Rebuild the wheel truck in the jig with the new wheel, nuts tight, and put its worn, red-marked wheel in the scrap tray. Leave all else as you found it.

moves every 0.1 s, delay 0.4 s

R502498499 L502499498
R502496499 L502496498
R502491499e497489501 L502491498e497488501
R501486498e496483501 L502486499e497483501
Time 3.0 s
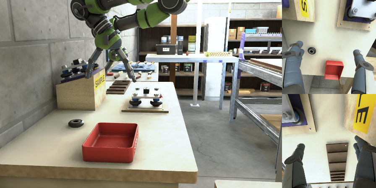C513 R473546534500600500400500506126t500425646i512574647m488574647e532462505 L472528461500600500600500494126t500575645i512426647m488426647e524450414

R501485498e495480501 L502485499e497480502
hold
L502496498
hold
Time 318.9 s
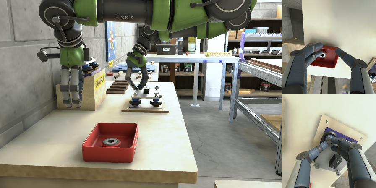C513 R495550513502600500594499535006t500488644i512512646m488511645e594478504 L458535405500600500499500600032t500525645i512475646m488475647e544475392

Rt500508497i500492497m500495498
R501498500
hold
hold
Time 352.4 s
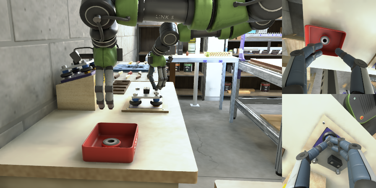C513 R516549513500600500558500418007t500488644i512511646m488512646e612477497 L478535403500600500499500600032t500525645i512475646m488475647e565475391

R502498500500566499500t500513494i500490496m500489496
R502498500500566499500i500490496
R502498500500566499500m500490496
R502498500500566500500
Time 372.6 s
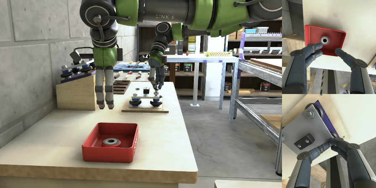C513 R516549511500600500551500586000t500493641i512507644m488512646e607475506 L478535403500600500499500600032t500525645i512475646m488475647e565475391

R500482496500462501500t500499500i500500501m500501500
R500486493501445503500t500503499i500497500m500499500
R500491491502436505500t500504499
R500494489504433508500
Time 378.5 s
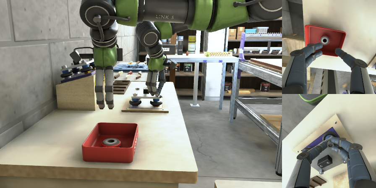C513 R515550487499600500434499425007t500489645i512514646m488512646e585462486 L478535403500600500499500600032t500525645i512475646m488475647e565475391

R501499499499568500500
R501499499499568501500
R500499499499568501500
R500499499499569501500
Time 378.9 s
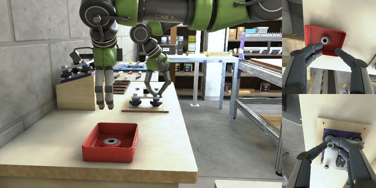C513 R516550486500600501400500495007t500489645i512514646m488512646e575452490 L478535403500600500499500600032t500525645i512475646m488475647e565475391

R499499499499569501500
R499499500499569501500
R499499500499569501500
R499499501499569502500
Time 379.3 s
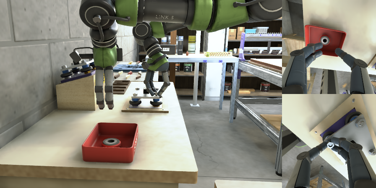C513 R515550485500600501426499567007t500489645i512514646m488512646e581459496 L478535403500600500499500600032t500525645i512475646m488475647e565475391

R499499501499569502500
R499499502500569502500
R500499502500569502500
R500500502500567502500
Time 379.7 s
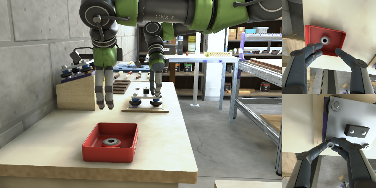C513 R515550485501600501496499600007t500489645i512514646m488512646e595469499 L478535403500600500499500600032t500525645i512475646m488475647e565475391

R500500503500564502500t500514494i500488495
R500499502500553503500
R500499502500533503500
R500499501
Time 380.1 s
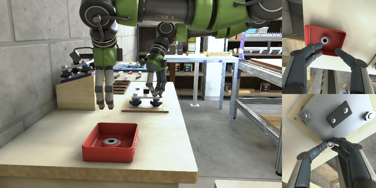C513 R514550485502600501569498572007t500489645i512514646m488511646e609476497 L478535403500600500499500600032t500525645i512475646m488475647e565475391

hold
Rt500512495i500490496m500491496
Rt500513494i500489496
hold
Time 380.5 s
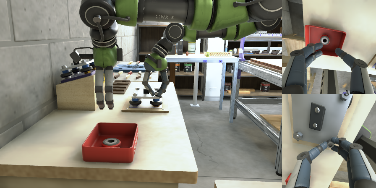C513 R514550486500600500597500525007t500489645i512514646m488512646e616479495 L478535403500600500499500600032t500525645i512475646m488475647e565475391

hold
R501499501t500507497i500494498m500495498
R502498501500499500500t500501500i500499500m500499500
R502498501500498500500t500499500i500501500m500501500
R502497501500494500500t500498500i500503500m500503500
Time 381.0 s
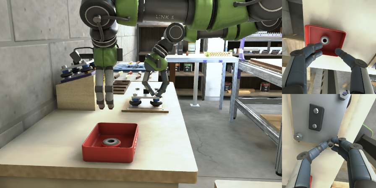C513 R514550486500600500597500524007t500489645i512514646m488512646e617479495 L478535403500600500499500600032t500525645i512475646m488475647e565475391

R502496500500478500500t500497500i500504500m500504500
R503494500500461500500t500496500i500504500m500504500
R502495500500445500500i500502500
R502496499500437500500i500499500
R501498499500433500500
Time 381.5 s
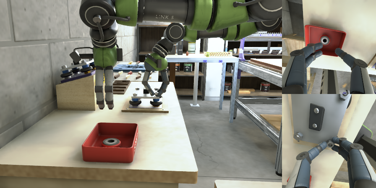C513 R514549486500600500597500526011t500486645i512516647m488513646e617479495 L478535403500600500499500600032t500525645i512475646m488475647e565475391

R501499499499432500500t500499500i500499500m500501500
R501499500499431500500t500498500
R502498500499431500500i500501500m500501500
R503498500499432500500m500501500
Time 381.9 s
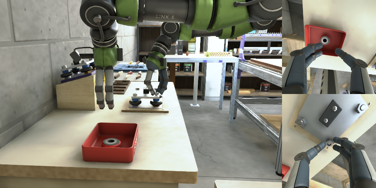C513 R515548486500600501569499572018t500483645i512519647m488517646e612477497 L478535403500600500499500600032t500525645i512475646m488475647e565475391

R503498500500432499500t500499500m500501500
R503499501500432499500
R503498501500432499500
R503498501500432499500
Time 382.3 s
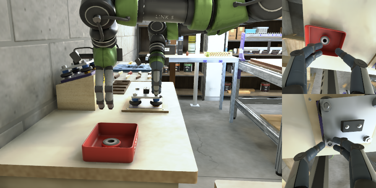C513 R515548486499600501497499600019t500481645i512518646m488518646e599471499 L478535403500600500499500600032t500525645i512475646m488475647e565475391

R503498501500432499500
R503498501500431499500
R503498502500431500500
R503498502500432500500
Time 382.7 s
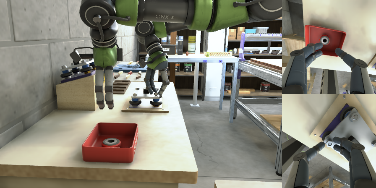C513 R515548486499600501426499567021t500480645i512519647m488519647e584461497 L478535403500600500499500600032t500525645i512475646m488475647e565475391

R502498502501432500500
R502498502501432500500
R501499502501432500500
R501499501501432500500
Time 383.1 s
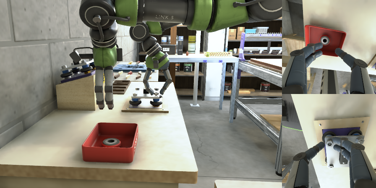C513 R515548486499600500400499494021t500480645i512519647m488519647e576454491 L478535403500600500499500600032t500525645i512475646m488475647e565475391

R501499501501431500500
R501499501501431500500
R501499501501432500500
R501499501501432501500
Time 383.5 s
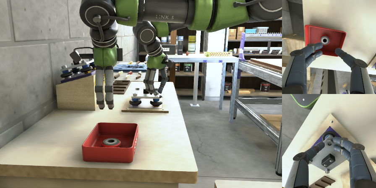C513 R515548487499600499435499424021t500480645i512519647m488519647e584461487 L478535403500600500499500600032t500525645i512475646m488475647e565475391

R501499501501433501500
R500499501501448501500
R500499501501469501500
hold
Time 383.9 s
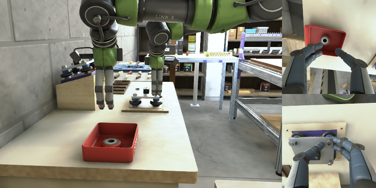C513 R515548487500600499509499400021t500480645i512519647m488519647e599471487 L478535403500600500499500600032t500525645i512475646m488475647e565475391

hold
hold
hold
R502502500499495500500t500504500i500495500m500495500
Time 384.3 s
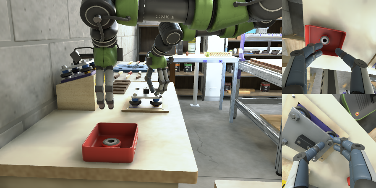C513 R514548487500600500567500426021t500480645i512519647m488519647e610476490 L479535403500600500499500600032t500525645i512475646m488475647e565475391

R502504500499489500500
R502504501499484500500t500504500i500495500m500495500
R501502501500483500500t500505500i500495500m500495500
Ri500499500m500496500
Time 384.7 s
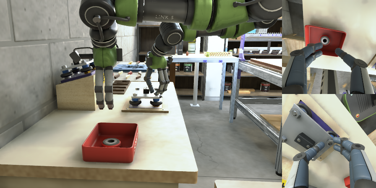C513 R514548487500600501569501428021t500480645i512519647m488519647e610477490 L478535403500600500499500600032t500525645i512475646m488475647e565475391

Rt500503499i500497499m500498499
R501500500500500500500t500506496i500494497m500494497
R501500501500506500500t500511494i500490495m500490495
R502500501500524500500
